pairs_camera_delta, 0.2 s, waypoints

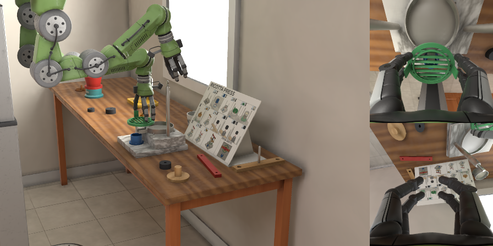R -24 -192 1979, 30 85 42, -33 -32 89, 29, tips 18 -23 146, 18 22 147, -18 22 146, -18 -23 147. L -181 -39 2223, 0 95 30, 45 27 -85, 85, tips 18 54 150, 18 -46 150, -18 -63 148, -18 64 148. Base. Camera 1540, 0 -95 -30

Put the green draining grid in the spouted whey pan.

R: position x=+0 y=+0 z=+0 grip=+1 thumb thumb_x=+0 thumb_y=+0 thumb_z=-1 index index_x=+0 index_y=+0 index_z=+0 middle middle_x=+0 middle_y=+0 middle_z=+0 ring ring_x=+0 ring_y=+0 ring_z=+0 | L: position x=+26 y=+0 z=+14 rotation rx=+0.0 ry=+0.0 rz=+0.0 grip=-1 thumb thumb_x=+0 thumb_y=+0 thumb_z=-1 index index_x=+0 index_y=+0 index_z=-1 middle middle_x=+0 middle_y=+17 middle_z=+2 ring ring_x=+0 ring_y=-16 ring_z=+2 | base forward=+0 left=+0 turn_left=+0.0
